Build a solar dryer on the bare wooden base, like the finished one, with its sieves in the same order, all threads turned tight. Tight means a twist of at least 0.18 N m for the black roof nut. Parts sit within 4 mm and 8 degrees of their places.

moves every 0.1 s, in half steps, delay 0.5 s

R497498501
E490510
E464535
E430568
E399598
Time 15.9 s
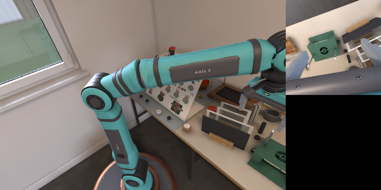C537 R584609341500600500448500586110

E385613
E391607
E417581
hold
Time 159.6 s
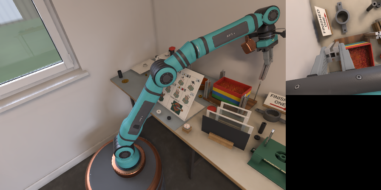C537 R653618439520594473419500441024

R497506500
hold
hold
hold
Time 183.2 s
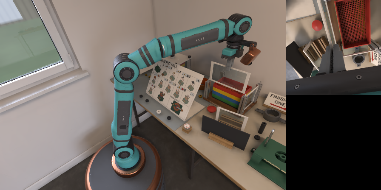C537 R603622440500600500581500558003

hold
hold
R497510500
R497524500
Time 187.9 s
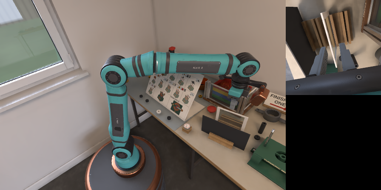C537 R595650396499600500567500574026

R499520501
R499536501
R499546501
R499542501
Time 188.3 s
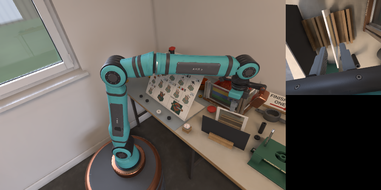C537 R595651396500600500567500574026

R499532501
R496514501
R496504501
hold
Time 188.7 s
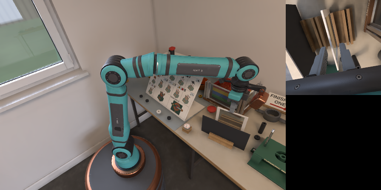C537 R595655396500600500567500574026

R497498500500500500494
hold
R497498500500500500494
R499496501
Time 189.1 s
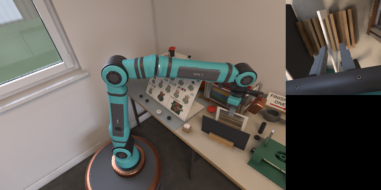C537 R595661396500600500567500574026

R499496501500500500495
hold
R497498500500500500497
hold
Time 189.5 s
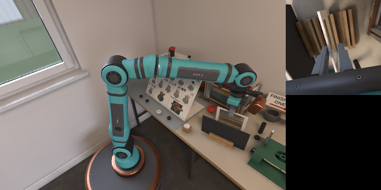C537 R595661396500600500567500574014

hold
R497496500500500500497
hold
hold
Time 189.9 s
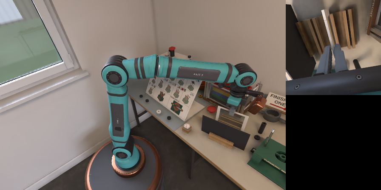C537 R595661396500600500567500574003

R497486503500500500504
R497472503
R497452503
R497440500
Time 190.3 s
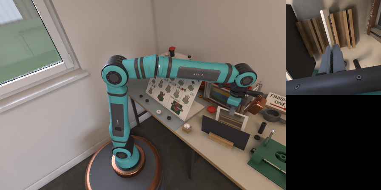C537 R595661396500600500567500574003

R497428500
R499416501
R498400507
R498388515
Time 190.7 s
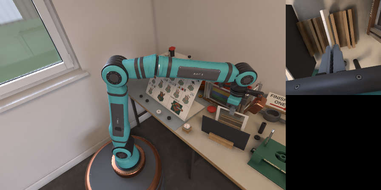C537 R595658396500600500567500574003

R500386535
R501394558
R504412588
R506430611
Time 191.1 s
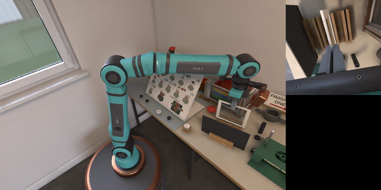C537 R595646396500600500567500574003

R509454629
R509470635
R509482624
R506486605501496499500
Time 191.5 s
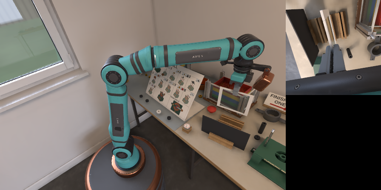C537 R596627403500600500567500574003

R504488582501482499500
R503490570501462499500
R504490570500436500500
R504490576500416500500
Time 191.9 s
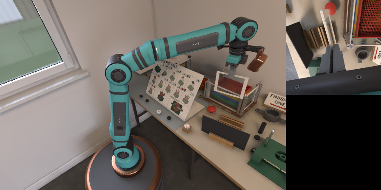C537 R598619425500600499567501574003

R504488581500400500500
R502488584502394499500
R502490582502394500500
R504492582502398500500
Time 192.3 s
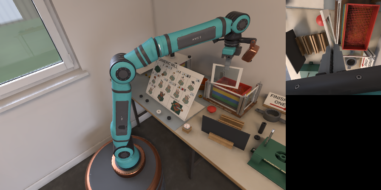C537 R599617440500600500556500583003

R503496577500410500500
R503496569500428500500
R503502562500452500500
R503506554502472501500
